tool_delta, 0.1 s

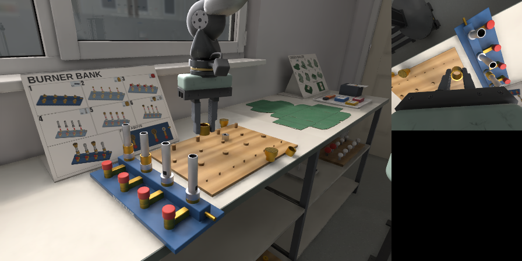R 21 189 512, 0 100 0, -93 0 -38, 26. Base. Camera 358, 0 36 93, 100 -1 0

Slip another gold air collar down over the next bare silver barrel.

R502553492499500500474 B500500500
